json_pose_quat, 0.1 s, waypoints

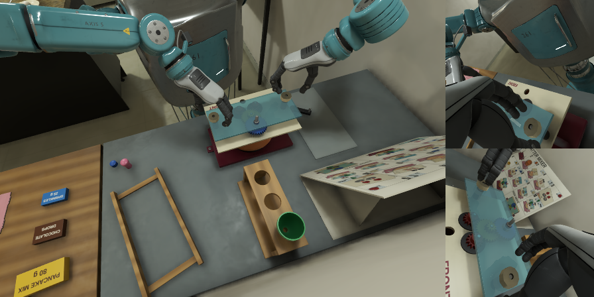R 411 -114 182, 0 0 -100, 91 42 0, 69, tips 15 5 124, 24 89 126, 6 89 125. L 468 102 198, -1 -1 -100, 65 76 -2, 46, tips 15 -16 124, 24 -77 126, 6 -77 125. Base. Camera 741 -244 603, -46 20 -87, 52 85 -8
{"right": {"position": [0.411, -0.114, 0.182], "rotation": [0.000, -0.537, -0.843, 0.001], "gripper": 0.069, "thumb": [0.015, 0.005, 0.124], "index": [0.024, 0.089, 0.126], "middle": [0.006, 0.089, 0.125]}, "left": {"position": [0.468, 0.102, 0.198], "rotation": [0.003, -0.345, -0.938, 0.009], "gripper": 0.046, "thumb": [0.015, -0.016, 0.124], "index": [0.024, -0.077, 0.126], "middle": [0.006, -0.077, 0.125]}, "base": [0.000, 0.000, 0.000]}

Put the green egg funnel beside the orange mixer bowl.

{"right": {"position": [0.421, -0.113, 0.194], "rotation": [-0.001, -0.531, -0.847, 0.002], "gripper": 0.070, "index": [0.024, 0.089, 0.125]}, "left": {"position": [0.476, 0.114, 0.204], "rotation": [0.005, -0.304, -0.952, 0.019]}, "base": [-0.001, 0.000, 0.000]}
